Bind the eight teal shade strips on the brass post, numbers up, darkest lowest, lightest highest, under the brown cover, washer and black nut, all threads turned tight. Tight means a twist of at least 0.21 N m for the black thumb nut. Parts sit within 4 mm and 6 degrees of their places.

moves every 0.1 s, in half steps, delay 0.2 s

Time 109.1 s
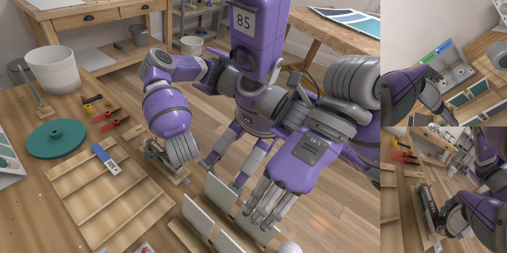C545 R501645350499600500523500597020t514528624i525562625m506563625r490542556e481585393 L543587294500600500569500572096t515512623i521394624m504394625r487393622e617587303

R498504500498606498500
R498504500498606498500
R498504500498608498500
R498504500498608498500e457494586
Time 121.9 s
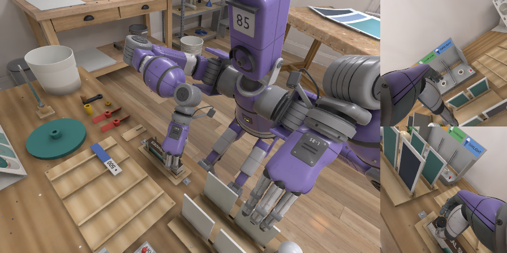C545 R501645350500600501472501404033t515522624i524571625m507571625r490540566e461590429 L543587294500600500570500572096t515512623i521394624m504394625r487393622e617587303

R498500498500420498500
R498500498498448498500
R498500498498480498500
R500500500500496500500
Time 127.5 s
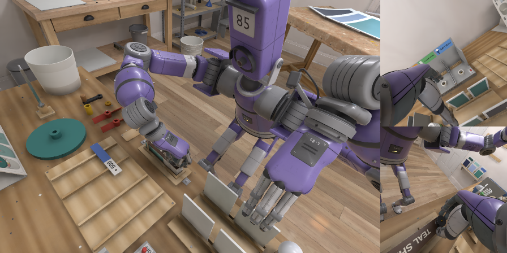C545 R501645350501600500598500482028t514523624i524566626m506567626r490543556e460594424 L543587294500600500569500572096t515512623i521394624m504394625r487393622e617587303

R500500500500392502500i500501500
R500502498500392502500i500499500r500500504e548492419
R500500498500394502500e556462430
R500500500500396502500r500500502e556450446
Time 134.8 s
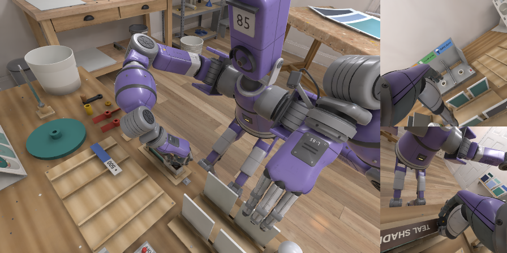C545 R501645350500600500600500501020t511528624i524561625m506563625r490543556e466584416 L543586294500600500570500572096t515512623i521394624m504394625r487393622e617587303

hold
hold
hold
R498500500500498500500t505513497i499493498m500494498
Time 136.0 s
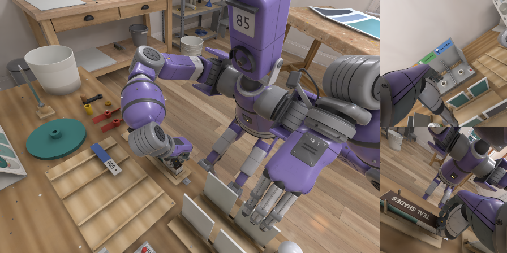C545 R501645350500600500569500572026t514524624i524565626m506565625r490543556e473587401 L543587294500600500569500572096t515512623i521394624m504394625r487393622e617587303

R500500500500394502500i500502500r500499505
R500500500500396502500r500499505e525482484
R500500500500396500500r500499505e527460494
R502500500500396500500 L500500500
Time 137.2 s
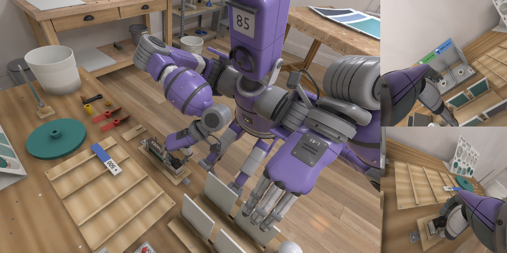C545 R501645350500600500401500484033t515523624i524571626m506571625r490541566e475578405 L543587294500600500570500572096t515512623i521394624m504394625r487393622e617587303

R500500502500396500500
R498500502500398500500
R498500500500398498500
R498502500500406498500
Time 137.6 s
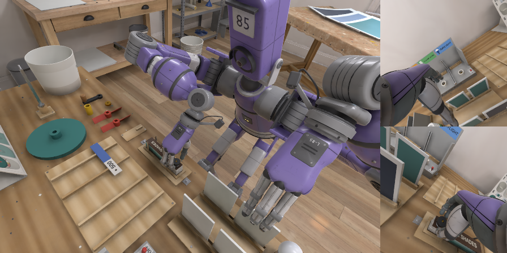C545 R501645350500600500434500425033t515523624i524571626m506571625r490541566e466583419 L543587294500600500570500572096t515512623i521394624m504394625r487393622e617587303

R498500500498422498500
R498500498498456498500
R498500498500484500500
hold
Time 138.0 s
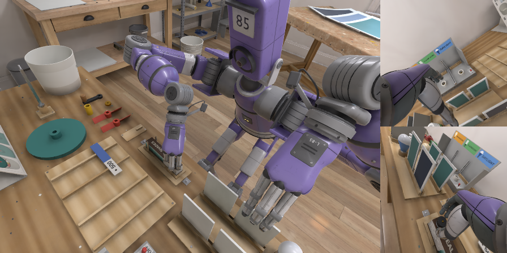C545 R501645350500600500492500400033t515523624i524571626m506571625r490541566e459592435 L543587294500600500570500572096t515512623i521394624m504394625r487393622e617587303

hold
Rt500502500i499496500m500497500
Rt500504500i499494500m500495500
Rt500504500m500495500
R500500500500502500500t500504500i500494500m500495500
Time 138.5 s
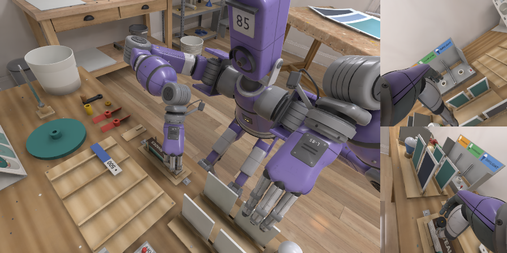C545 R501645350500600500495500400032t515523624i524570626m506570625r490541566e459593436 L543587294500600500569500572096t515512623i521394624m504394625r487393622e617587303

Rt500504500i500494500m500495500
Rt500499500i500494500m500495500
R500500500500502500500t501505499i500497499m500498499
R500502500500506500500t502517496i499493497m500494497r500500498
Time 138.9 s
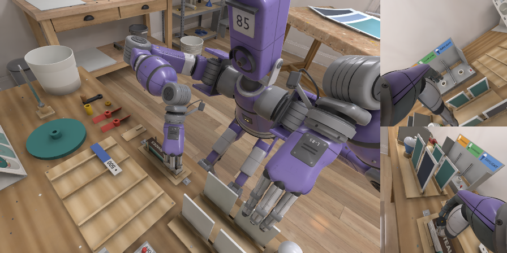C545 R501645350500600500494500400023t515526624i524564626m506565626r490541566e459593436 L543587294500600500569500572096t515512623i521394624m504394625r487393622e617587303

R500504502500512500500t503528491i498489495m500490495r500500497
R500504502500520500500t503529489i498487495m500488494
R500506500500526500500t503528489i498485495m499487494r500500497
R498506498500530500500t503527490r500500497e508484479
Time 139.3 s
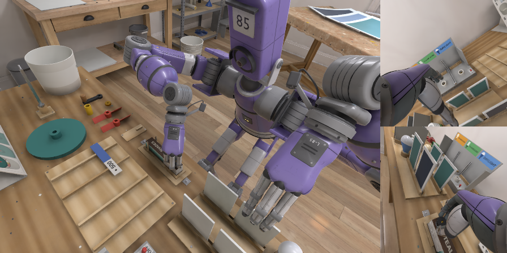C545 R501645350500600500487500401020t515528624i524562625m506563625r490541564e459592435 L543587294500600500569500572096t515512623i521394624m504394625r487393622e617587303

R498506500500536500500
R498506500500538500500t506527490r500500497
R498506500502536500500
R498506500502532500500t510527490r500501497
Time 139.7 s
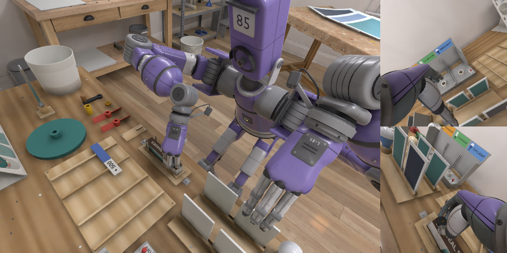C545 R501645350500600500468500405018t512529624i525561625m505563625r490541561e460590431 L543587294500600500570500572096t515512623i521394624m504394625r487393622e617587303

R498506502500526500500
R498506502500518500500
R498506502502510500500t513528490m500486494r500501498
hold
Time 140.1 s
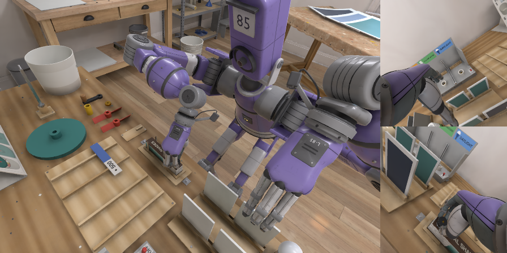C545 R501645349500600499447500415017t509529623i525560625m505563625r490542558e462588426 L543587294500600500569500572096t515512623i521394624m504394625r487393622e617587303

hold
R498506502502516500500t514528490i496487495r500501500
R498506502502530500500
R500506500500534500500
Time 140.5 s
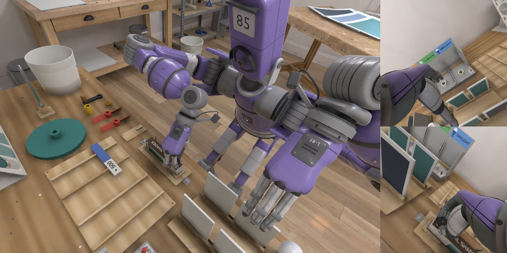C545 R501645350500600500444500417018t510529623i525560625m506563625r490543556e462587425 L543587294500600500569500572096t515512623i521394624m504394625r487393622e617587303

R500506502500534500500
R498506502502534500500e517484468
R500506502502536500500
R500506502502536500500
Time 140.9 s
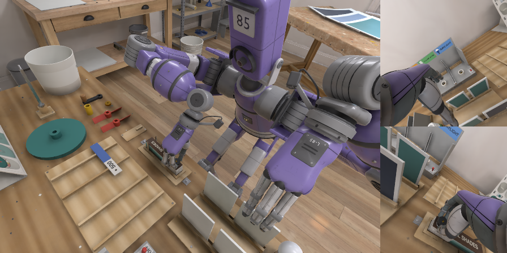C545 R501645350500600499427499432018t513529624i525561625m506563625r490543556e465585419 L543587294500600500569500572096t515512623i521394624m504394625r487393622e617587303

R500506502502534498500
R500504502502522500500t512529489i496486495
R500500500500498500500
hold
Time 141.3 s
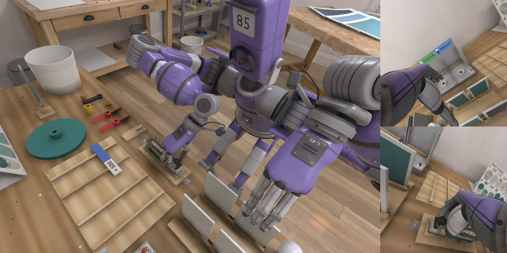C545 R501645349500600500412500452018t512529624i525561625m506564625r490543556e469583412 L543587294500600500569500572096t515512623i521394624m504394625r487393622e617587303

Rt514529489
hold
hold
Rt511525491i498487495m500488495
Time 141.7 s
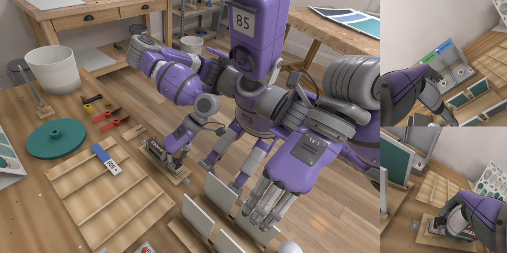C545 R501645349500600499413500451019t513528624i524561625m506563625r490543556e468583413 L543587294500600500569500572096t515512623i521394624m504394625r487393622e617587303

Rt494507498i500497499m500496499
Rt487482505i502507502m500505502
Rt488478507i501509503m500507502
Rt488478506i501508501m500507501
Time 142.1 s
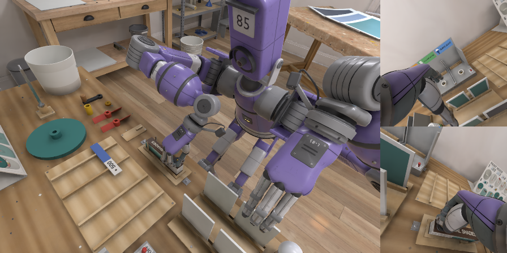C545 R500645349500600499413500451000t528548617i523554623m506558623r490543556e469583412 L543587294500600500569500572096t515512623i521394624m504394625r487393622e617587303

Rt488480505i500505500m500505500
Rt489477505i500506500m500505500
Rt487468505i500512501m500510501r500498504
Rt484458504i500516501m500514501r500497506
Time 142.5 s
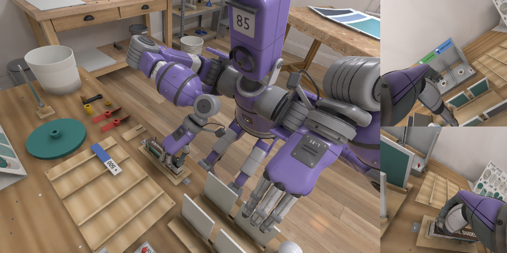C545 R500645348500600499412499452007t527543619i524563625m506566625r490543556e469583412 L543587294500600500569500572096t515512623i521394624m504394625r487393622e617587303

R504506511t481450501i500516500m500515500r500497507
Rt479446499m500510500r500499506
Rt478447496r500500504
Rt484471495
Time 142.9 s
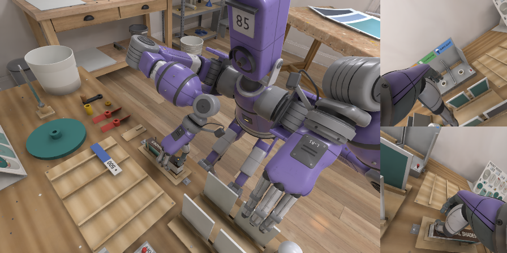C545 R500644348500600498412499453030t525534621i524579626m506580625r490540561e469583412 L543587293500600500569500572096t515512623i521394624m504394625r487393622e617587303

Rt503508502r500500501
Rt509520505r500500501
R500498500t509518504
R500496500t505513501
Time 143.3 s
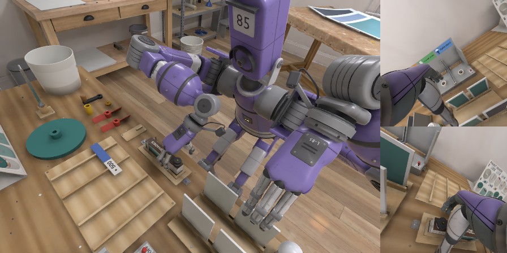C545 R501646350500600500412500452081t506488620i524584625m506584625r490540565e469583413 L543587294500600500570500572096t515512623i521394624m504394625r487393622e617587303

R500486500
R500470500
R500446500
R500424500
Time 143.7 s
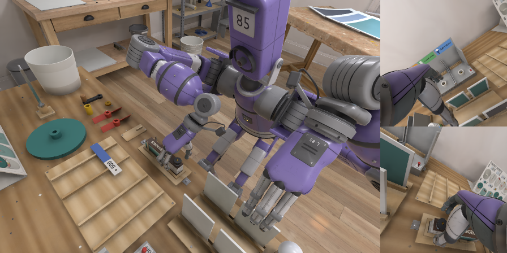C545 R501644350500600500413500452061t514508624i524584625m506584625r490540566e469582413 L543587294500600500569500572096t515512623i521394624m504394625r487393622e617587303

R500414500
R500414500e515460521
R500434500e514468514
R500454500e509480510
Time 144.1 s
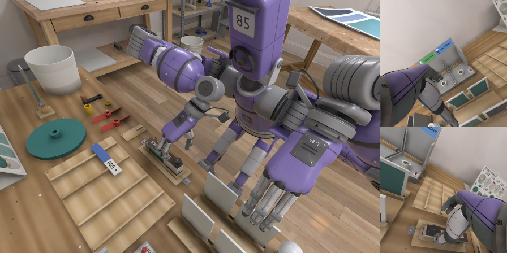C545 R501629350500600500413500452060t515509624i524584625m506584625r490540566e470576416 L543587294500600500569500572096t515512623i521394624m504394625r487393622e617587303

R500476498
hold
R500500500
hold
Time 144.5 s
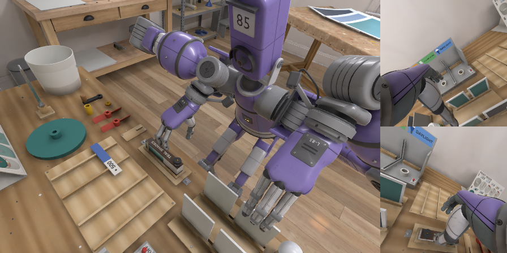C545 R501618350500600500413500452060t515509624i524584625m506584625r490540566e473571419 L543587294500600500569500572096t515512623i521394624m504394625r487393622e617587303

hold
hold
hold
hold
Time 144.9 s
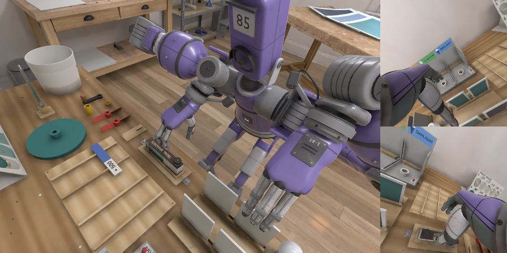C545 R501618350500600500413500452060t515509624i524584625m506584625r490540566e473571419 L543587294500600500569500572096t515512623i521394624m504394625r487393622e617587303

hold
hold
hold
hold
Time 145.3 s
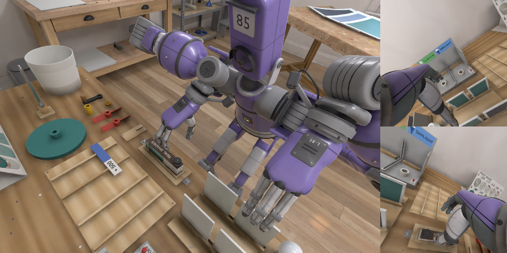C545 R501618350500600500413500452060t515509624i524584625m506584625r490540566e473571419 L543587294500600500569500572096t515512623i521394624m504394625r487393622e617587303

done
